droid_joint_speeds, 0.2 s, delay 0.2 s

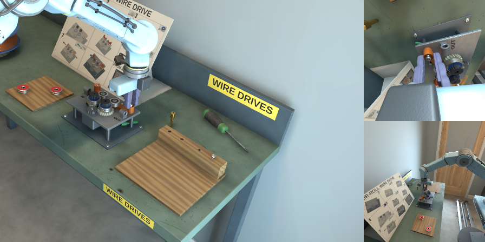R joints -13 55 -25 74 6 67 58, 687 -5 89, -1 0 -100, -100 5 1, 18. Torso joints 520. Base. Camera -2 -619 707, 68 44 -59, 62 -77 14

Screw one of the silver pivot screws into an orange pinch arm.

[0.25, -0.09, 0.55, 0.07, -0.51, -0.16, -1.73, 0.76, 0.000, 0.000, 0.000, 0.00]
